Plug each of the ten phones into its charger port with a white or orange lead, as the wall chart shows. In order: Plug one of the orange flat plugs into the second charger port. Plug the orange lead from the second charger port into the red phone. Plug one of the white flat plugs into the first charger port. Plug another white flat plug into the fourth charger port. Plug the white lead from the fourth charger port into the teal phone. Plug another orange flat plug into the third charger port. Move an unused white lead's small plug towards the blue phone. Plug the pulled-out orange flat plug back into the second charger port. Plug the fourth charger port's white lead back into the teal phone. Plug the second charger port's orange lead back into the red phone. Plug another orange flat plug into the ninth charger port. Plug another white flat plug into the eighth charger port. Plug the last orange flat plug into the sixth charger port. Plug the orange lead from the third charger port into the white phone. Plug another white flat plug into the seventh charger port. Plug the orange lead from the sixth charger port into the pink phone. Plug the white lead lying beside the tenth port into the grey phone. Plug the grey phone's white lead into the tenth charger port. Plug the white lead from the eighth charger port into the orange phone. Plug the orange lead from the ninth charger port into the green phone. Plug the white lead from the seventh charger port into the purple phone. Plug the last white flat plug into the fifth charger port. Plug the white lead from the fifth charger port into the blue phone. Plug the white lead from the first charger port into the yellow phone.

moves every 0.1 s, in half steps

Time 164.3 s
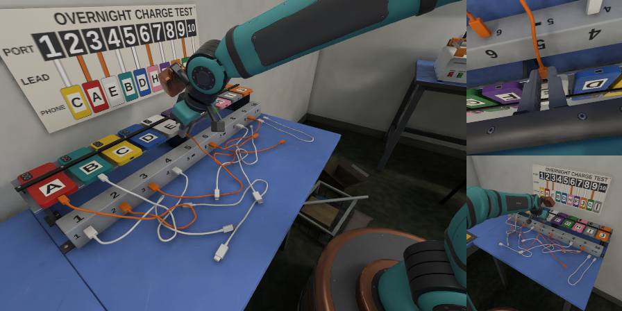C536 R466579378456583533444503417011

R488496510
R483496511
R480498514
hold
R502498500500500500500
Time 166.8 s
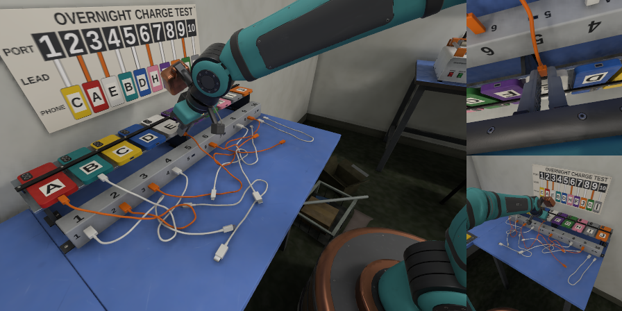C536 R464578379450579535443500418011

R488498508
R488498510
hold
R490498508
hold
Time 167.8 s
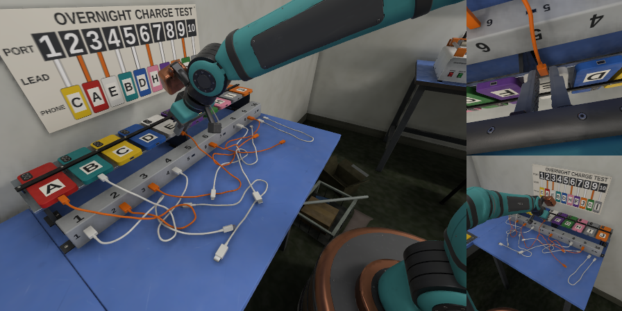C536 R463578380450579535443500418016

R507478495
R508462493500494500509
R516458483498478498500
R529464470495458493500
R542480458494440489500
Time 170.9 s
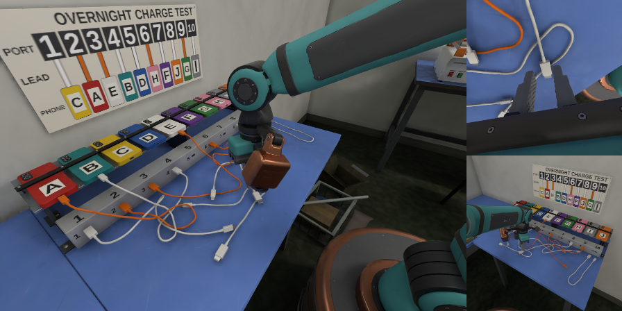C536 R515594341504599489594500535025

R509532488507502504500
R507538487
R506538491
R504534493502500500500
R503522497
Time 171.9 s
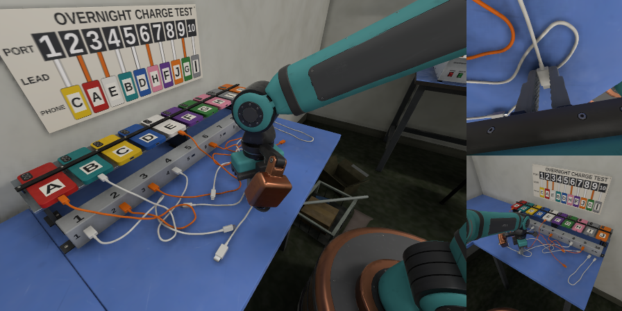C536 R516603339503600492594499534015

hold
hold
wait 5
R502482500
R502462502500504500500
R499440514500520500500
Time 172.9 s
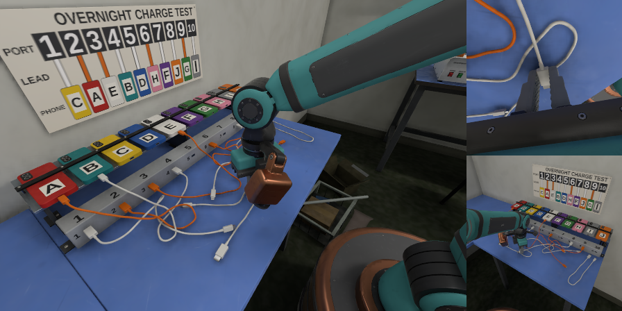C536 R516600339503600492594499533015

R495428530500540500500
R489436551500566500500
R485450568500588500500
R484466582498602500500
R483474586498608500500
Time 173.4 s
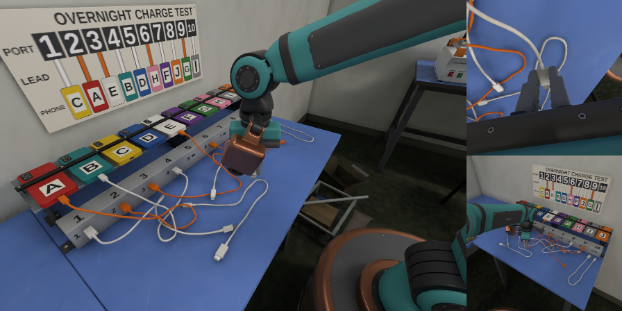C536 R513590350500600490599499486015

R482480590500610502500
R482486590500612502500
R482492592500612502500
R482500592500612502500
R482504592500612502500
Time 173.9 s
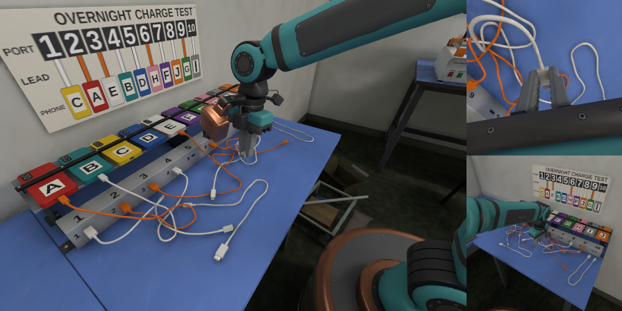C536 R510588367492599492564499423015

R482506592502612502500
R483510593502612502500
R483510593502612502500
R483510593502612502500
R483512593502610500500
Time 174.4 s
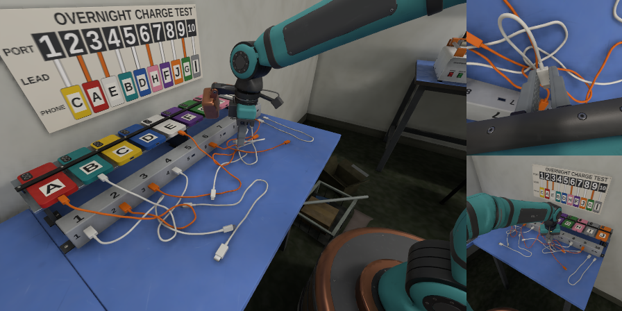C536 R506590385488599499496499400015

R485512587502606500500
R486514581502596500500
R484522564502574502500
R480528551502552502500
R475526538502528500500
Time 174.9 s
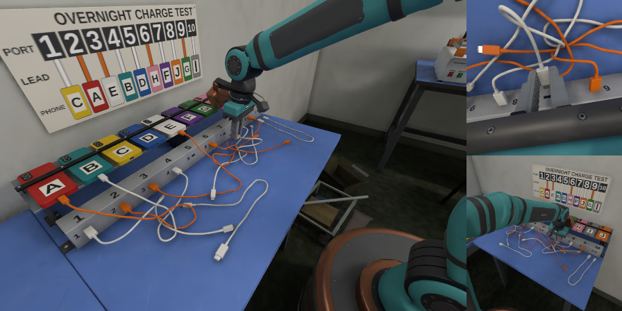C536 R503595399489599505445498416015

R474518527
R480510516
R488502508
hold
hold
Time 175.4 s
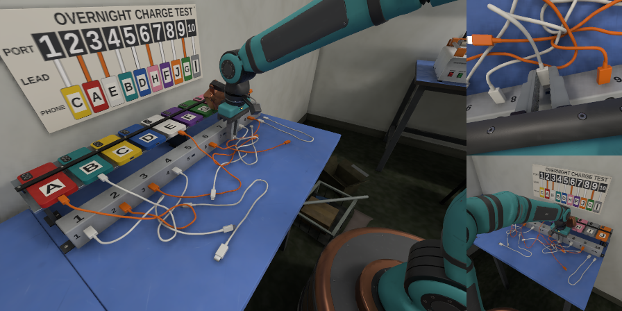C536 R499597402489599506442499418015

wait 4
R502496498
hold
hold
R498496498
R494494499500502502500
R491494502
R489494506
R488496508
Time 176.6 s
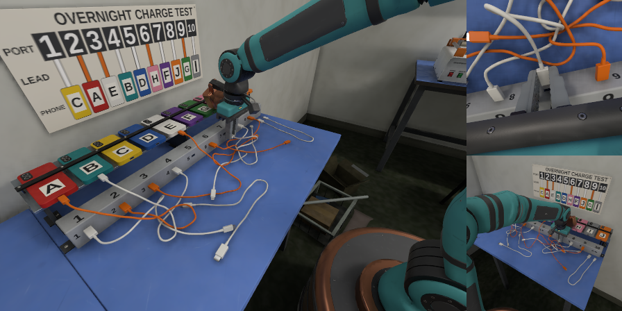C536 R498596402489599506442499419015

R488498508
R488498508
R488498508
R486498509
hold
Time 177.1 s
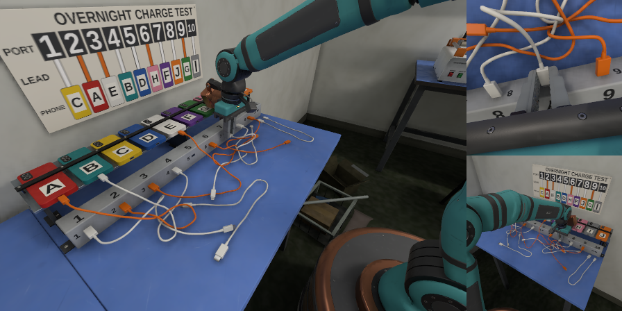C536 R497596403490599505442498419015

hold
hold
hold
R498498502502502502510
R500496500502502502509
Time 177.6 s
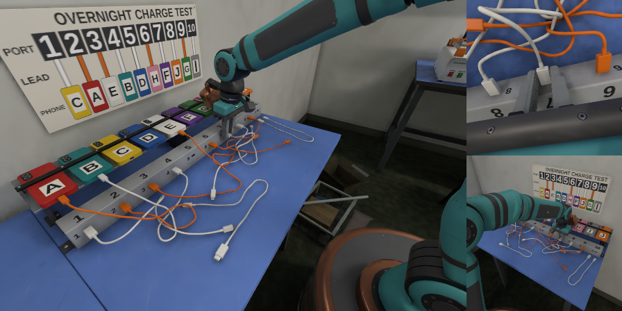C536 R496596404489599506441498419025

R500496498
R505492495
R507476495
R507462495500504500500
R515448497498524502500
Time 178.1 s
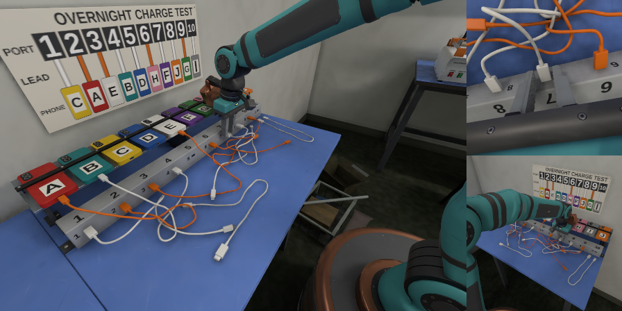C536 R496593404489599506440498420024

R523446497497550503500
R535454498494576507500
R542466497494594509495
R546476498494606509500
R550480497496610509500
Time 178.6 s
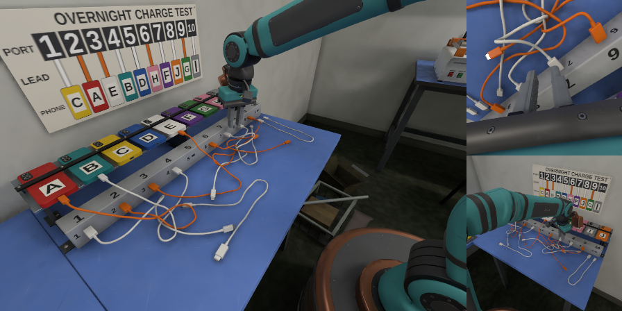C536 R503586403488599508408492461019

R549482499498612510500
R551484499499612512500
R551486499501612513500
R553488500502612511500
R551488499504610511500
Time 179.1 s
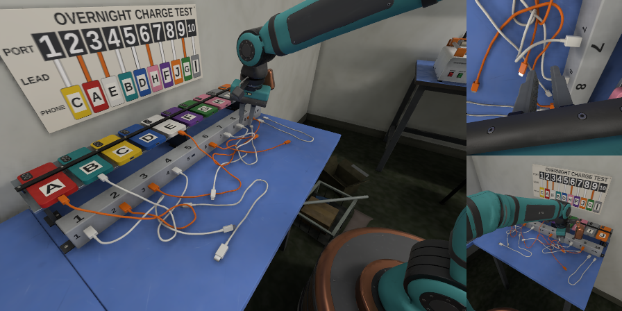C536 R512584404490598516406485532019

R551492499504608509500
R546506498507594508500
R537524498505576505500
R525538497503548503500
R515542499502526502500
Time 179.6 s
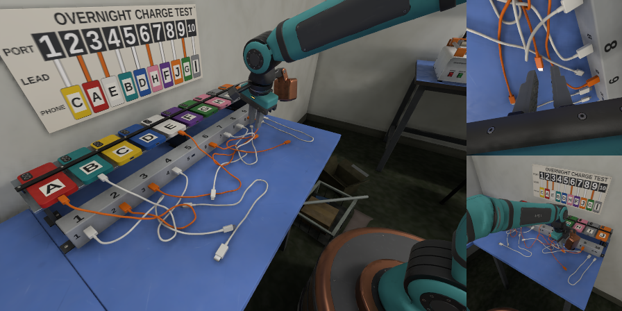C536 R519587404496597523436480574019

R506530499
hold
R502504498
hold
hold
hold
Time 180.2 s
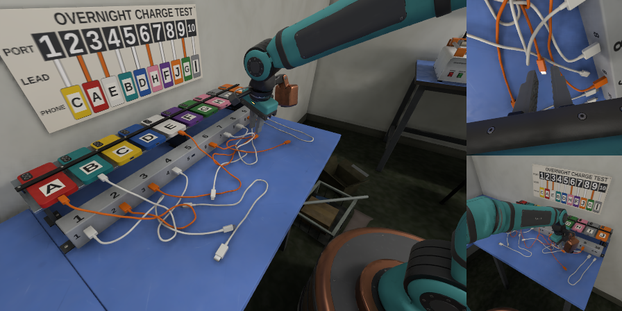C536 R520590404496597523438479576019

R500510498510498502500
R501522496517496506500
R500536498523494509500
R502540498523494509500
R501538504517496508500
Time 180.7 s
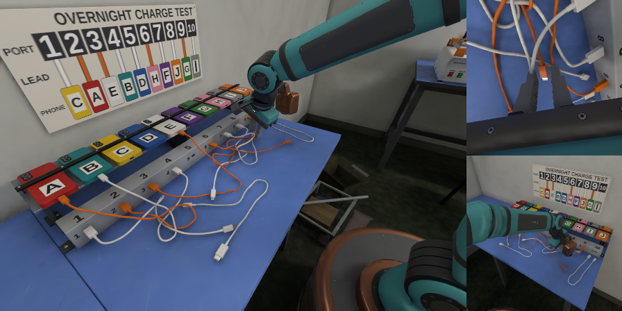C536 R520596404492594533437469572019

R501532506
R501522504
hold
hold
R500498498502500500481
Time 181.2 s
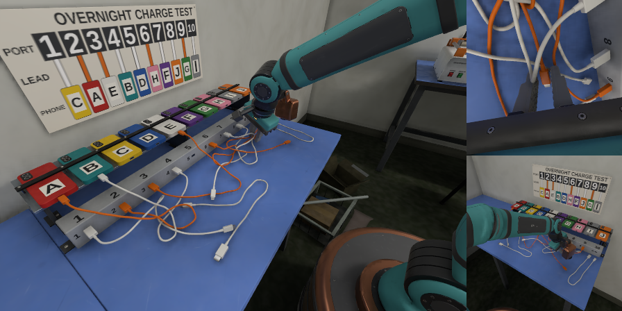C536 R519599405490593536437466570018

hold
hold
hold
hold
hold
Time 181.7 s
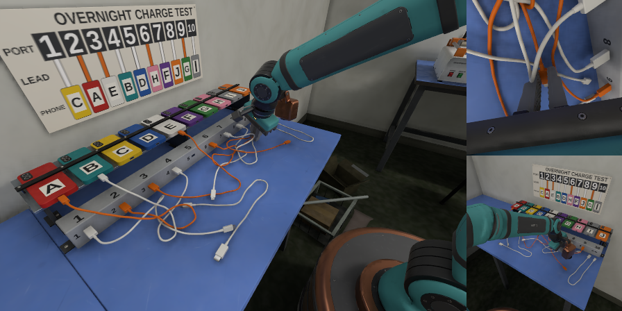C536 R519599405490593536438466570011

R507492508495494495500
R511486517488488489500
R515480526483482484500
R516478530482478480500
R516476530482476480500
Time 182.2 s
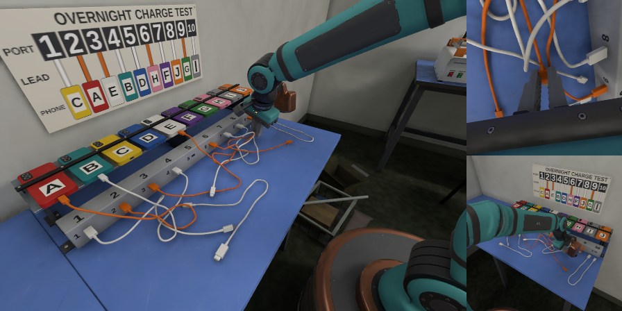C536 R521597408495596528429477566011

R514474530486474480500
R512474527490470481500
R507472524493466484500
R503472523497464485500
R502472521499464487500
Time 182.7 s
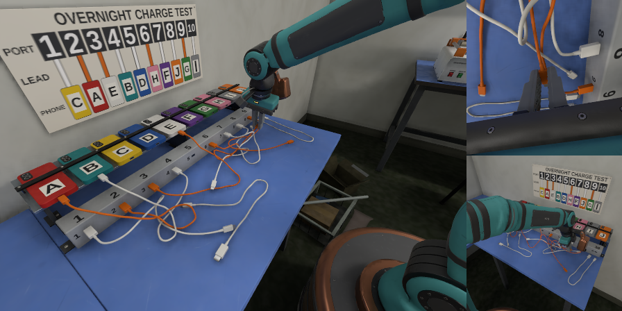C536 R523593413501598522415489551011

R499474522501464488500
R500472520501464488500
R500474520501462488500
R500472520503462488500
R500474518502466490500
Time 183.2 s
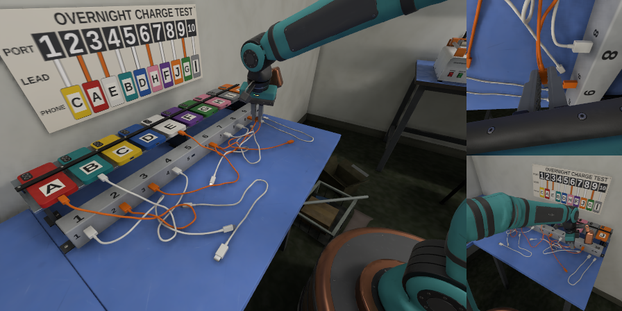C536 R522588418503597523404497529011

R500478516502472490500
R500484510501480494500
R501490506
hold
hold
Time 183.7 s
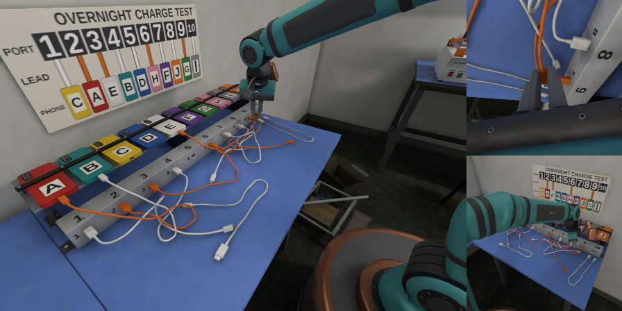C536 R522586420504597524402500518011

R502496498
hold
R500496498500498500500
R496494499498490500500
R491490502496480501500
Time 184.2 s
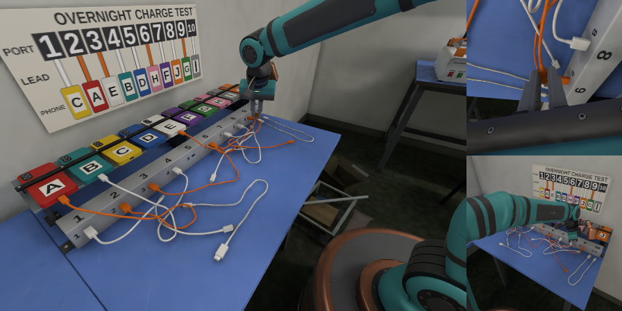C536 R522586420504597523401500516011

R485486503494468501500
R483484504494462501500
R481484504494458501500
R479484503494458501500
R479484503492456500500
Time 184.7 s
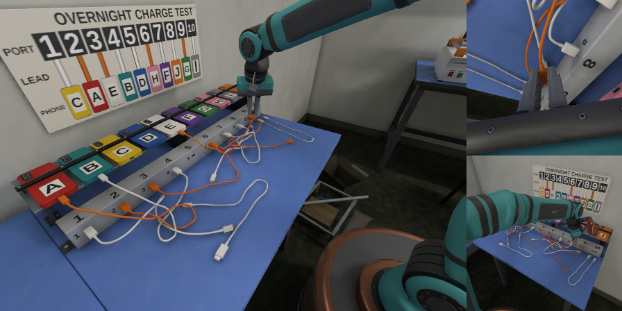C536 R518583420498598519400500491011

R479484503492456500500
R481484504492456498500
R480484506492456498500
R479484503492456498500
R479486503493456496500
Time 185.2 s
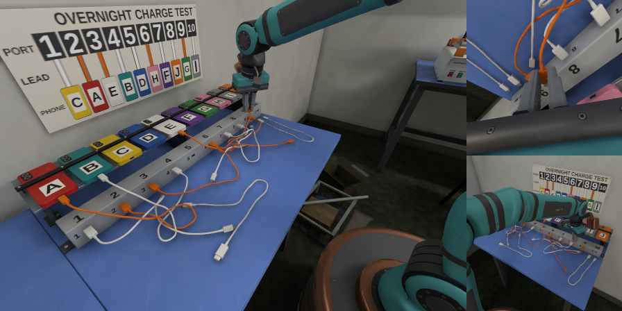C536 R514581422495599513407500463011

R477486501495456497500
R477488501495456497500
R476490499497456497500
R474492498496456499500
R474492498497456497500
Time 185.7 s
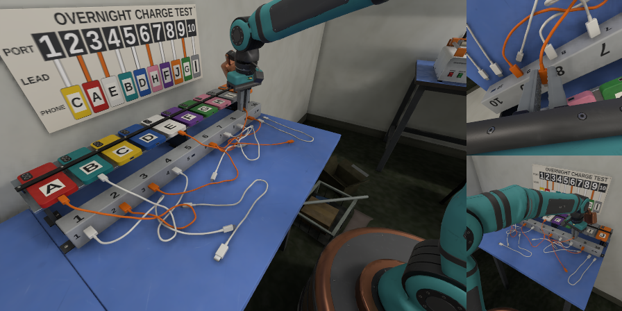C536 R509580422494599508422500438011

R474492498497456497500
R473492502497458497500
R470494504497460497500
R469496510497470497500
R471496512498480500500
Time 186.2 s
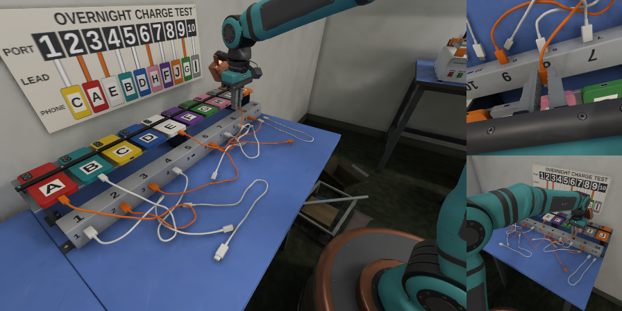C536 R503579423494600504440500420011

R479498510
R489498506
hold
hold
hold
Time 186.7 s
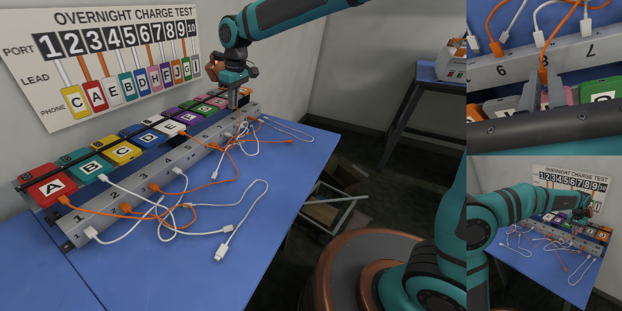C536 R501579424494600504442499419011

hold
R498496502500500498500
R495496505
R492496508498498498500
R490496508
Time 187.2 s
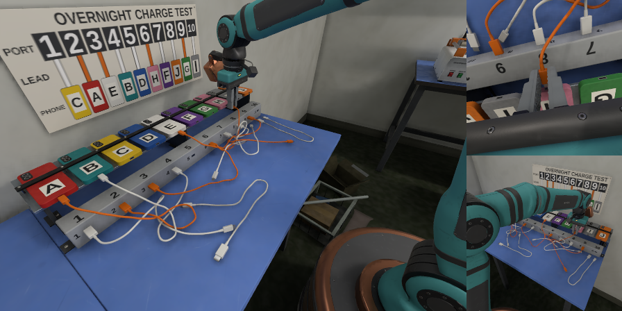C536 R500579425495600503442500418011

R490496508
R488498508
R488498508
R486498509
hold
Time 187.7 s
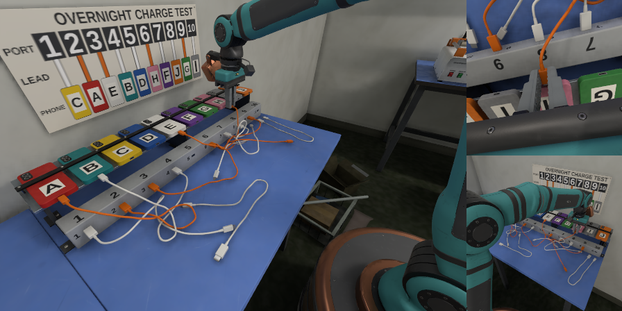C536 R498579426496600502443499418011

R490498508
hold
hold
R497498503503500503510
R498498502
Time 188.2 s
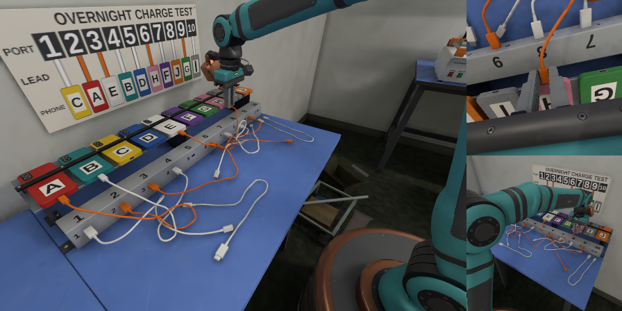C536 R497579427496600502443499418021

R500496500
R505492495
R507476495
R513460499502502500500
R540462515505506505500
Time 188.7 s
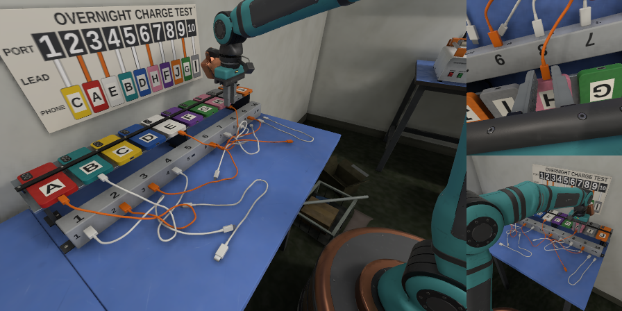C536 R498576427495600503442500418021

R572480535510510512500
R609512553514514520500
R633542564518516522500
R644560569521518525500
R646570571523520524500
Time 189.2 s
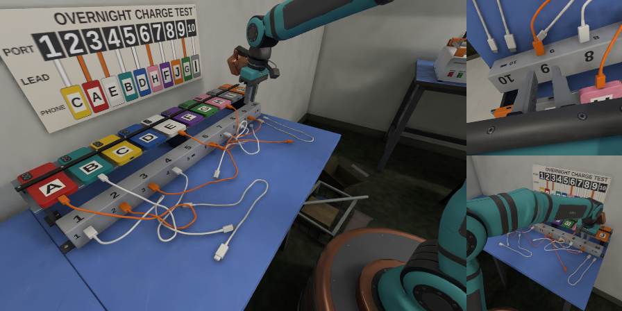C536 R519581437483598513435499424021

R635570565522520521500
R618564557520516519500
R587556540515512514500
R560546526510508508500
R532530513
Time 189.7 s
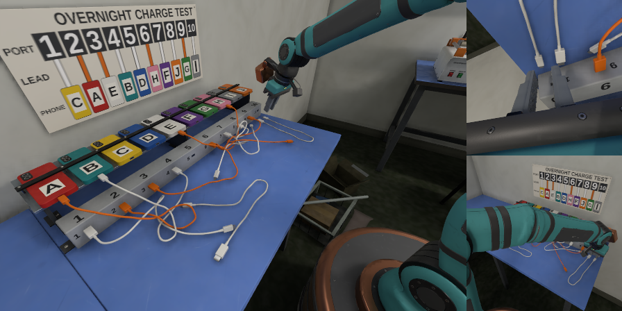C536 R537592446475593525428500430021

R515516505504502501500
hold
hold
hold
R498510502507502506500
R494522507512502511500
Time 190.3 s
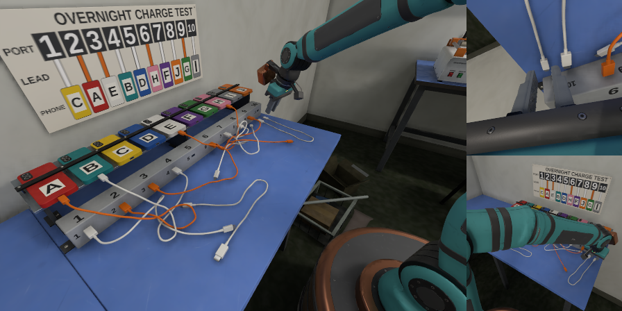C536 R538594447475593527428500431021

R490534510513502513500
R489538512511502513500
R489536512
R492530510
R494520507
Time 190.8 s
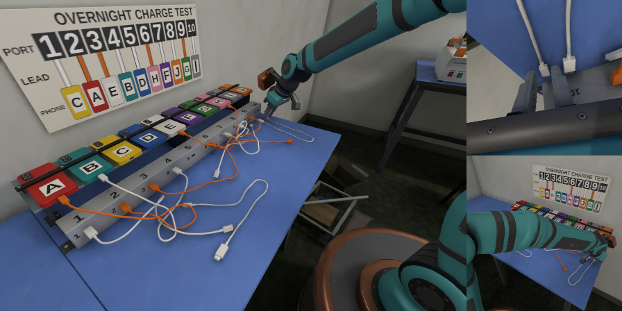C536 R536601449469589533427500432021

hold
hold
R500498500500500500479
hold
hold
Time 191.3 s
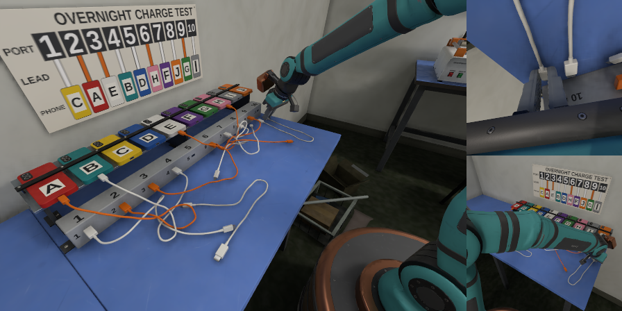C536 R535603450469589533427500432011

hold
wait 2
R502480498
R501462496
R490434490500496500500
R474414480500492500500
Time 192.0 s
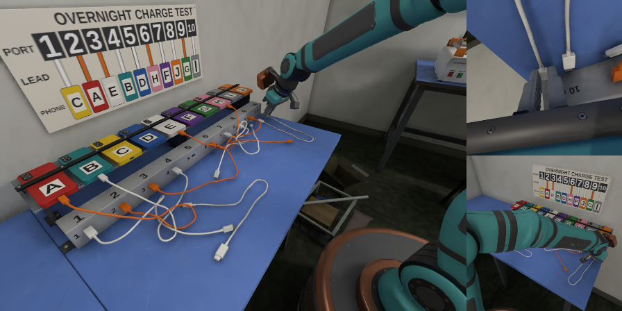C536 R535599450469589533427500431011

R447400464500484500500
R423394448500478500500
R412400437500474500500
R411414439500474500500
R424444454500478500500
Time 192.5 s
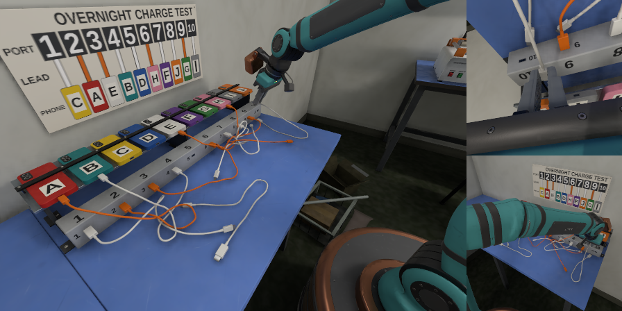C536 R522581441465589529437501423011

R438474474
R452494495
R463502508500496500500
R477502509
hold
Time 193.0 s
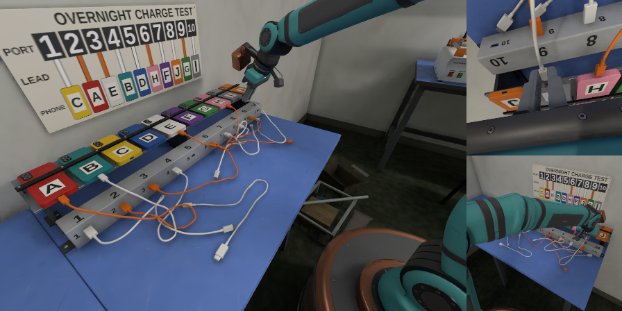C536 R512578439464589527442501419011

R496498501
hold
hold
R498498500
R495498503
R493498505
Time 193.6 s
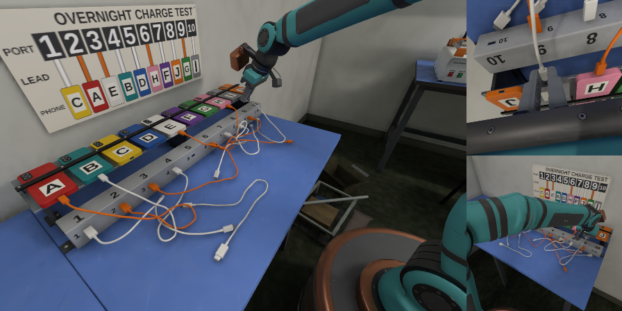C536 R511579440464589527442501419011

R490496508
R490496508
R488496508
R488498508
R486498509
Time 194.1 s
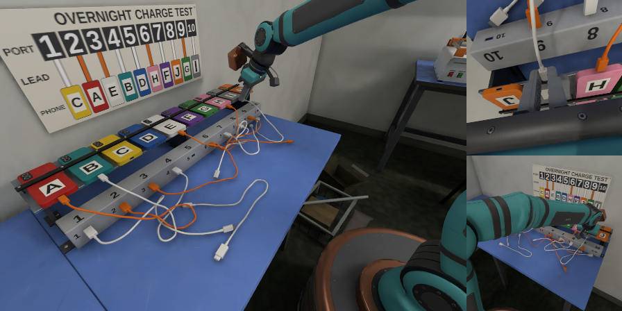C536 R510578441464590526442501419011

R486498509
hold
hold
hold
R495498503503498503510
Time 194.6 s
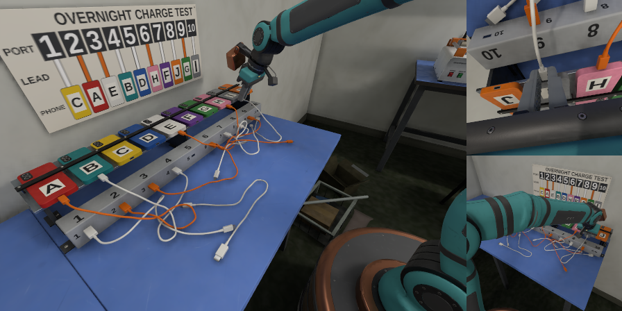C536 R509578442465590526442501419011

R498498502503498503508
R502498498
R505494495502500502500
R506478493
R508462490500504502500
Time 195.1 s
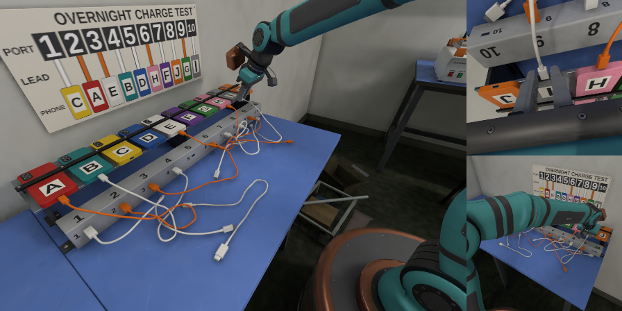C536 R508578442464589527442501418019

R524458464498516500500
R542470431497532497500
R562498395493550494500
R575524373493562494494
R578552370491568494500
